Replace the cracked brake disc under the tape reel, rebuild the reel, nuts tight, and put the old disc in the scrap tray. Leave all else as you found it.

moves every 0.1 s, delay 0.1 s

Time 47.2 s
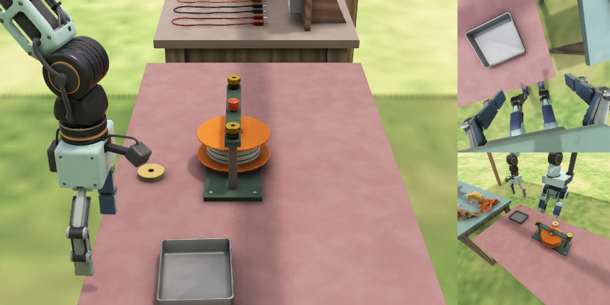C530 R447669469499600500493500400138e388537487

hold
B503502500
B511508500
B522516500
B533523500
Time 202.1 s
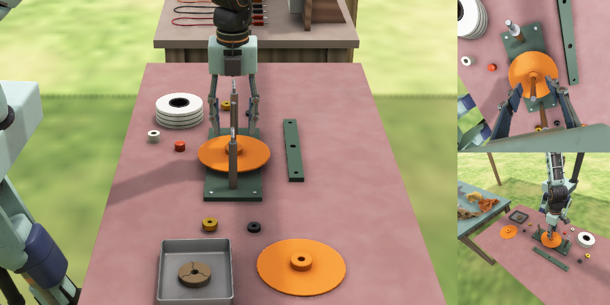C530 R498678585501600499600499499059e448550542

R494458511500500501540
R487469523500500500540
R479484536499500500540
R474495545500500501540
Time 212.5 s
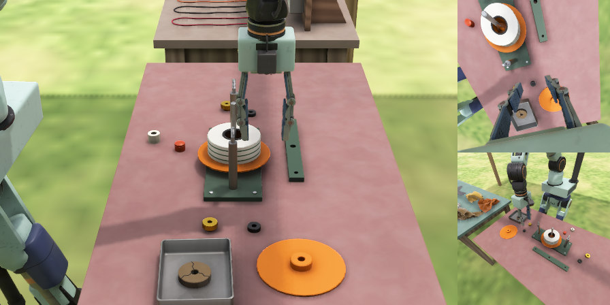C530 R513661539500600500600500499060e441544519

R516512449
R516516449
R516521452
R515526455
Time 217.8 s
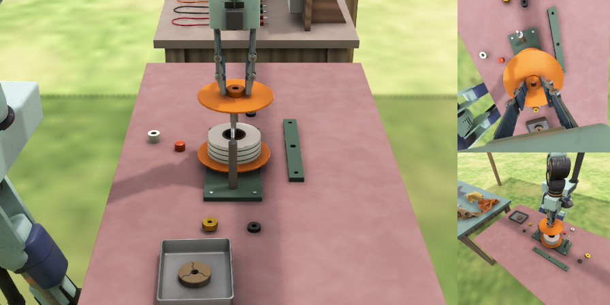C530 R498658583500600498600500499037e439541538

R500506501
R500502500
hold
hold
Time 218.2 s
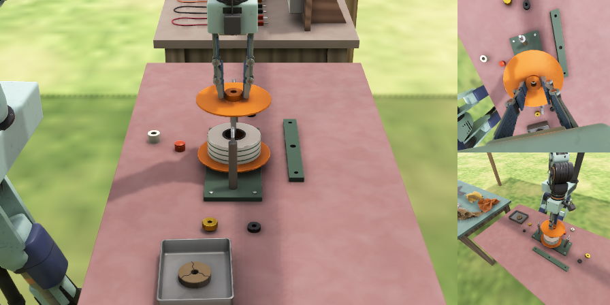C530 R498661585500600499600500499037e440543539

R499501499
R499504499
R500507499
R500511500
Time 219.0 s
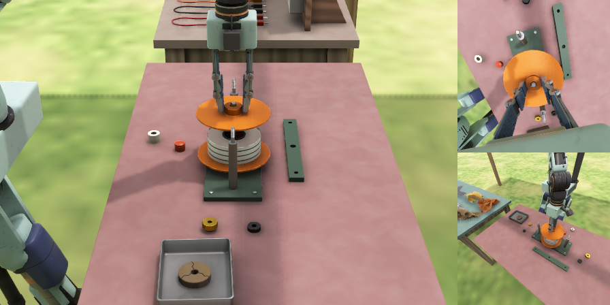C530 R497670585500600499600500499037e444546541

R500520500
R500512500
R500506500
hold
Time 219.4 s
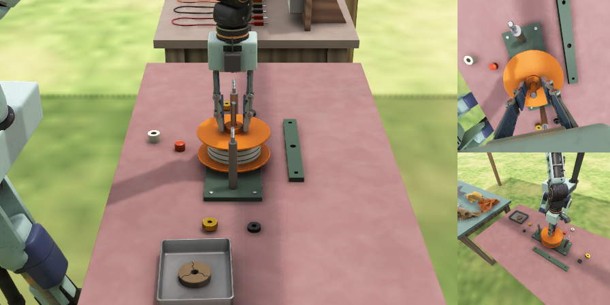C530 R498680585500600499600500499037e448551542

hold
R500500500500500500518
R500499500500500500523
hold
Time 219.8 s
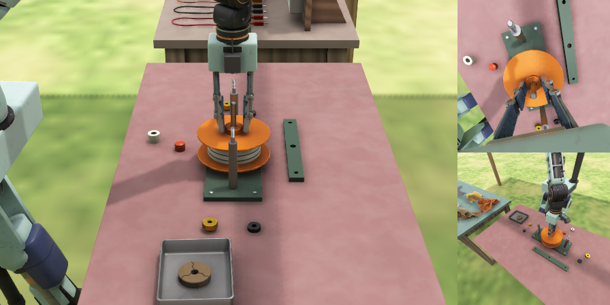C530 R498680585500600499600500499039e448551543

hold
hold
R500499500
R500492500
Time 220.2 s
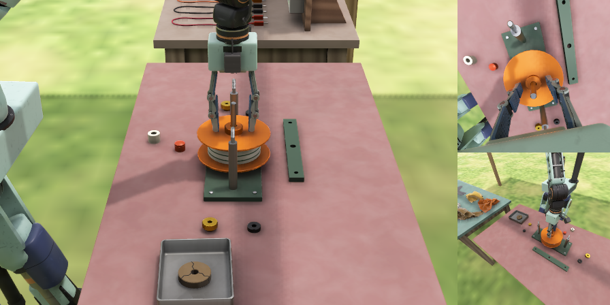C530 R498680585500600499600500499060e448551542

R500483500
R500469500
R499459500
R496460502
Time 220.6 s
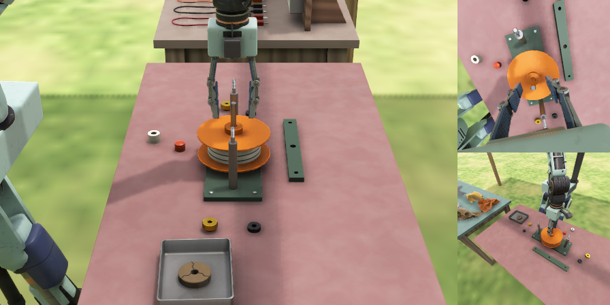C530 R498670585501600499600499499060e445547541

R492469504500500501487
R483483510
R473496517
R462503523500500500500
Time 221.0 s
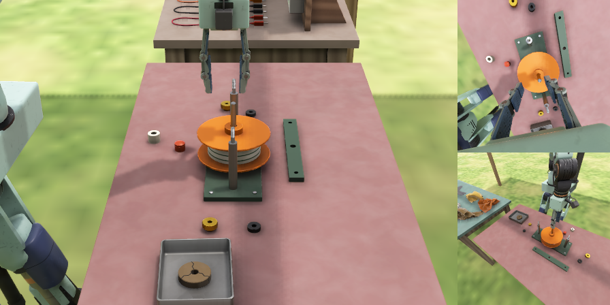C530 R492659588500600499600500499049e437541540

R455506527
R453511528
R454516528
R457523526
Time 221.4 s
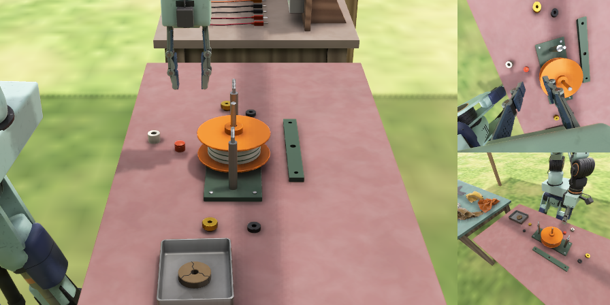C530 R473662599501600499600499499047e430537545

R460529524
R466538520
R473544516
R484543510
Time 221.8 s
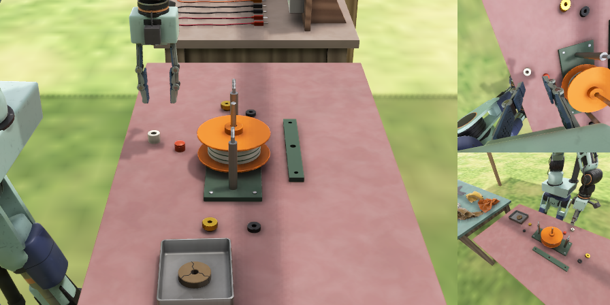C530 R456677608500600499600500499047e430539555

R491539505
R496529502
R499517501
R501507500
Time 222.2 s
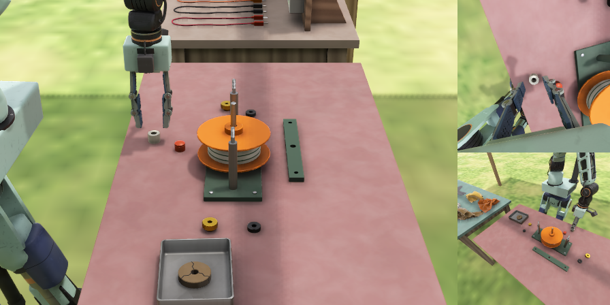C530 R452692610500600499600500499047e435547565

hold
hold
hold
R500507500
R500514500
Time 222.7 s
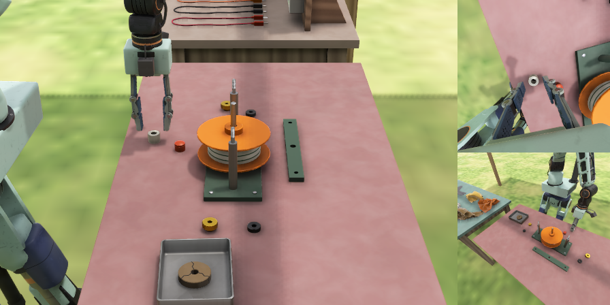C530 R453693610500600499600500499047e436548566

R501515500
R500513500
R500507500
hold
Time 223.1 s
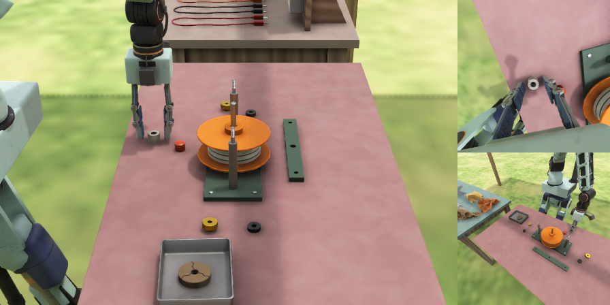C530 R453699610500600499600500499047e438552569

R500500500
R499500500500500500460
R500500500500500500460
R500500500500500500460
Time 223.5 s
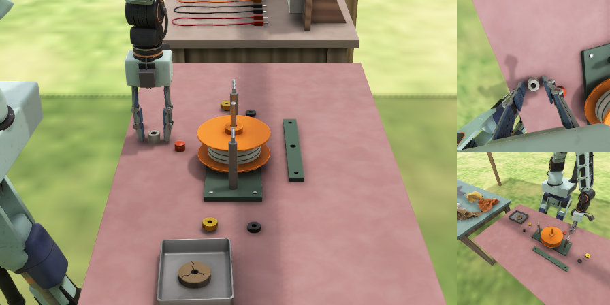C530 R453699610500600499600500499041e438552570

R500500500500500500465
hold
hold
hold
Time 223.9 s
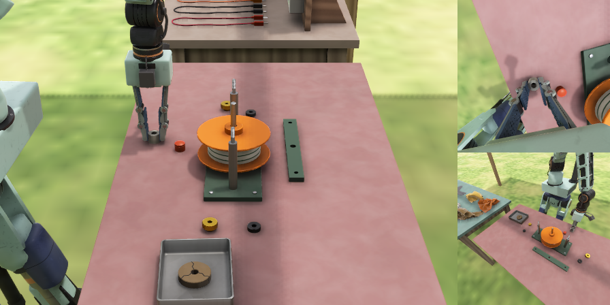C530 R453699610500600499600500499025e438552570

hold
hold
hold
R500493500
R500484500
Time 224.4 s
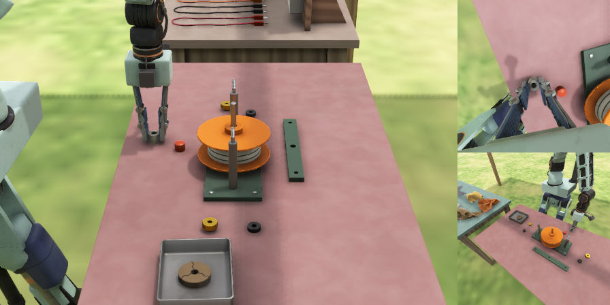C530 R453699610500600499600500499024e438552570

R501471499e494484481
R503460498
R508453495
R512451492
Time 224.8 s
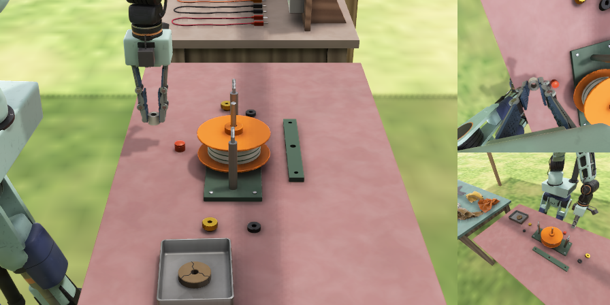C530 R454685610501600500600499499024e435545562

R519452489
R526456486
R533464481
R537472478
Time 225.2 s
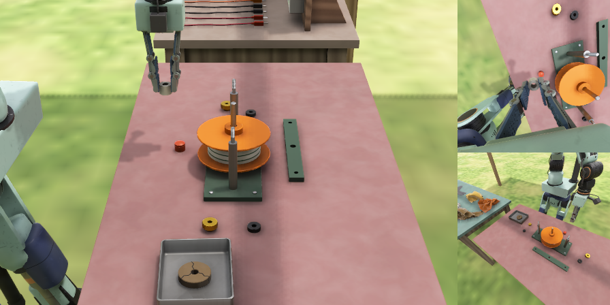C530 R463665605500600500600500499024e429537550

R543479476
R544486475
R545493474
R544497474
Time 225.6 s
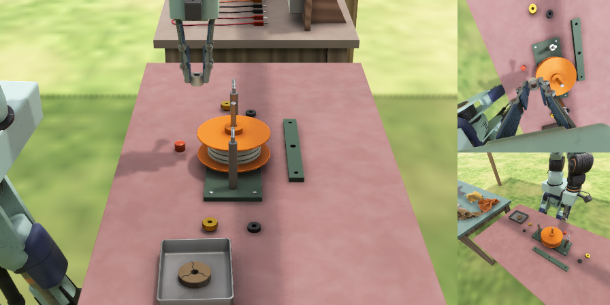C530 R482657594500600500600500499024e431537542

R538504477
R531509482
R518511490
R507510496
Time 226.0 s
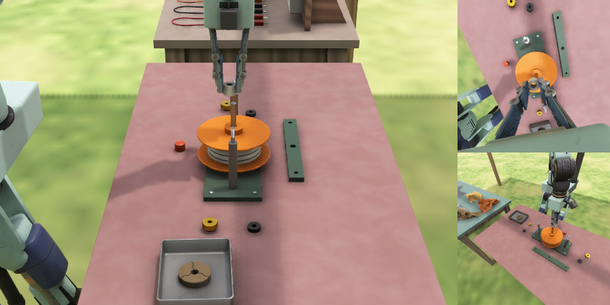C530 R497659586499600499600501499024e439542538

R501507499
hold
hold
hold
R500504500
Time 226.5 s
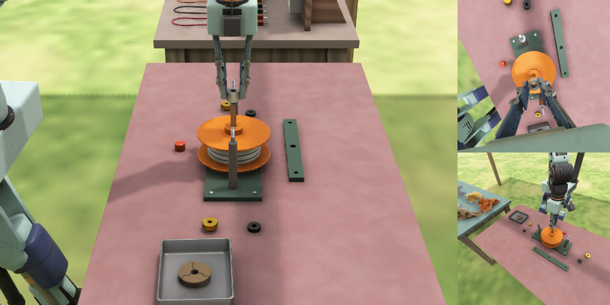C530 R498661585500600499600500499024e441543539

R500509500
R500516500
R501521500
R500525500
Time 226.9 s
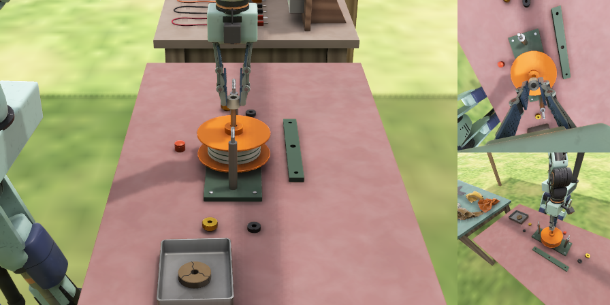C530 R498666585500600499600500499024e442544539

R500525500
R500519500
R500511500
R500506500
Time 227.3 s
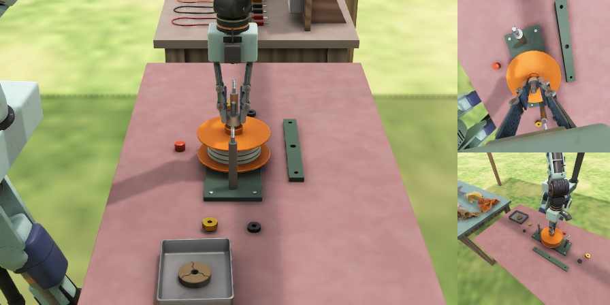C530 R498675585500600499600500499024e447549541

hold
hold
R500500500500500500517
R500499500500500500522
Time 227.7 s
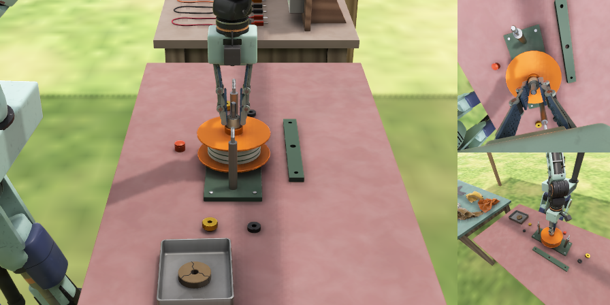C530 R498676585500600499600500499024e447549541

hold
hold
hold
R500499500
R500493500
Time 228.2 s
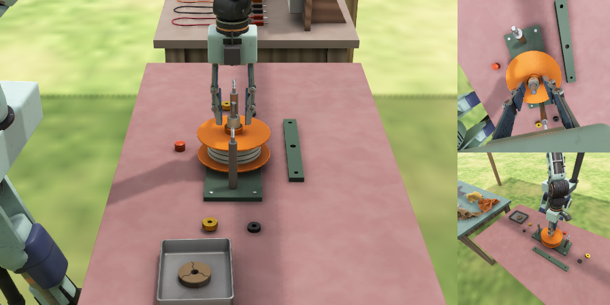C530 R498676585500600499600500499047e447549541

R500484500
R500472500
R501464500500500500506
R506467502
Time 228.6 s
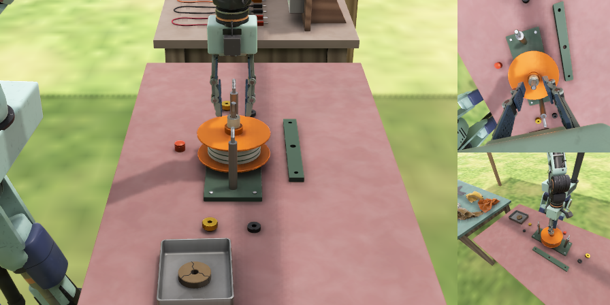C530 R498669585500600499600500499047e444546540

R512478505
R523490510
R534497515
R543501518
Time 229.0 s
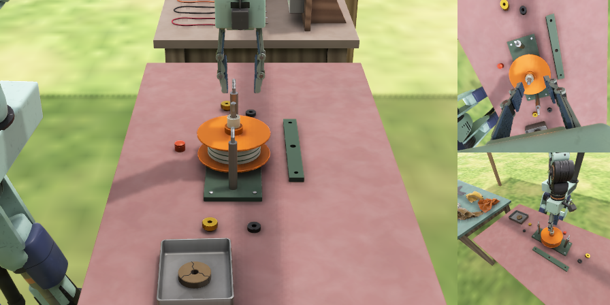C530 R503658588501600499600499499053e443545540

R546502519
R540506517
R532513514
R525530510
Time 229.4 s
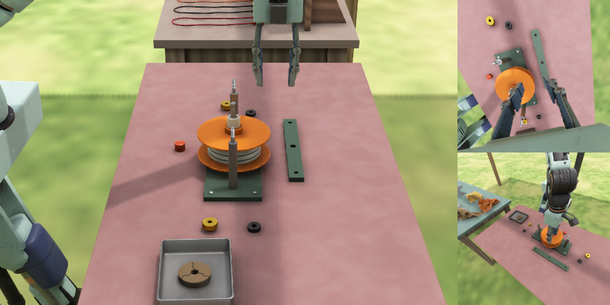C530 R521659596499600499600501499053e455559547

R518545507
R511552505
R506552502
R503548501
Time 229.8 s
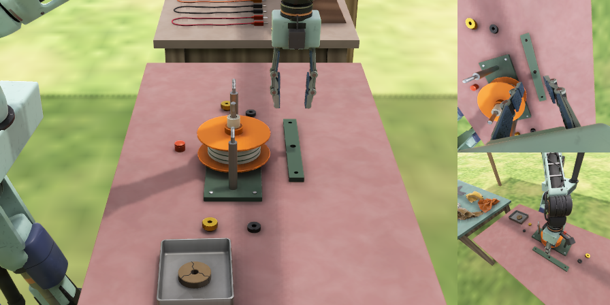C530 R529676599500600499600500499053e463574553

R501540500
R500526501
R500516500
R501507500
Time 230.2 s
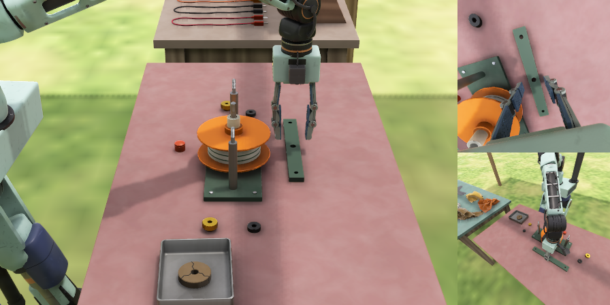C530 R530694600500600499600500499053e466583555

hold
hold
hold
R500505500
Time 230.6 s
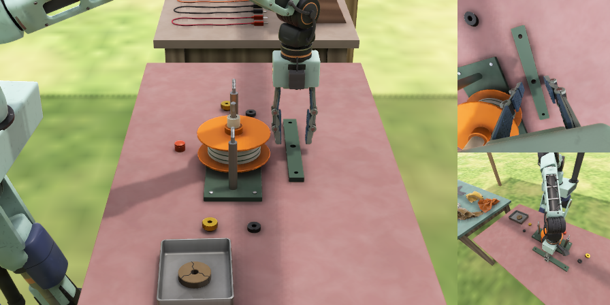C530 R530696600500600499600500499053e467584555

R500510500
R500512500
R500510500
hold
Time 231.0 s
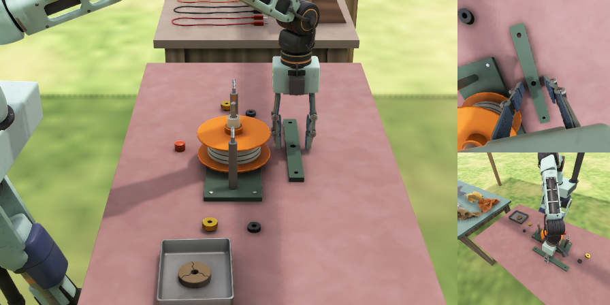C530 R530699600500600499600500499053e467586555

hold
hold
R500500499500500500460
R500500499500500500460
R500500500500500500460
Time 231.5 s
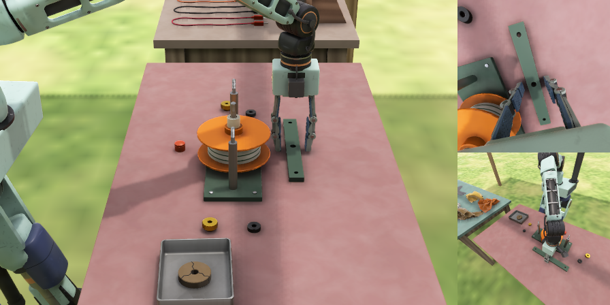C530 R530700600500600499600500499052e467587555

R500500500500500500460
R500500500500500500466
hold
hold
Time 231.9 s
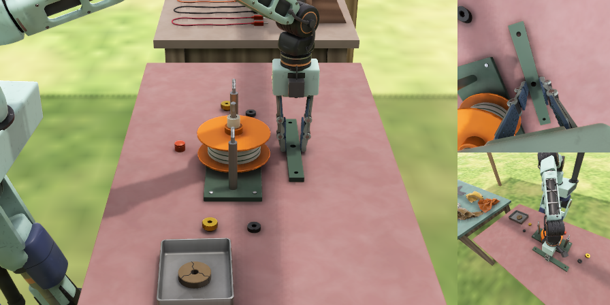C530 R530700599500600499600500499030e467587555

hold
hold
hold
R500494500
R500485500
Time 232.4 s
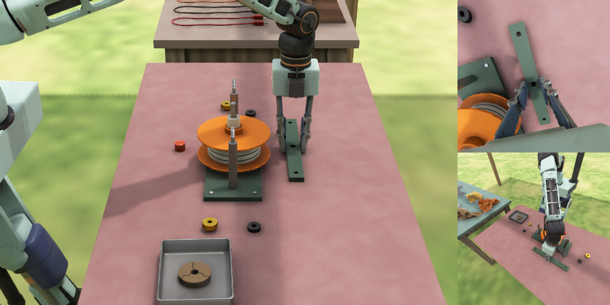C530 R530700599500600499600500499030e467587555

R500469500
R498457499
R495449498
R490447497
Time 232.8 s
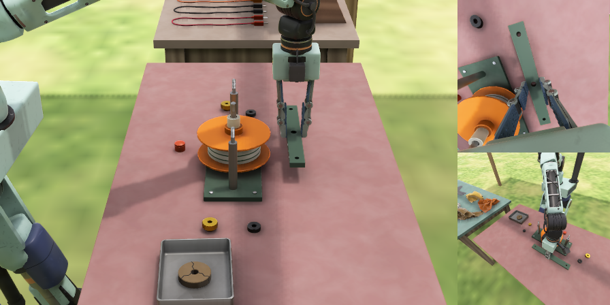C530 R530689599501600499600499499030e465580554

R485450495
R480452492e482464485
R472458488
R464465485
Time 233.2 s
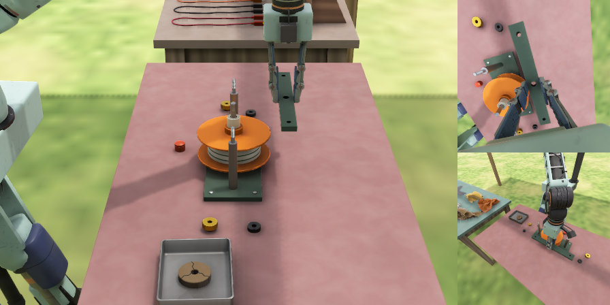C530 R524667597501600499600499499030e458564548

R457478483
R455490482
R460501483
R468507487
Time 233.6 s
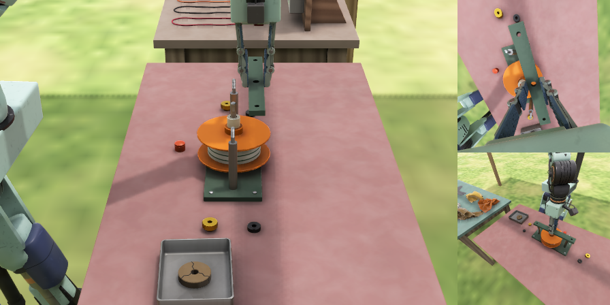C530 R507657589501600500600498499030e445547540

R481511493
R493511497
R499506499
hold
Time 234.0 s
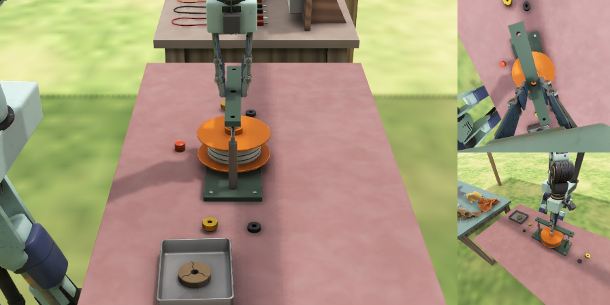C530 R498661585501600499600499499030e440543538

hold
R500501500
R500504500
R500507500
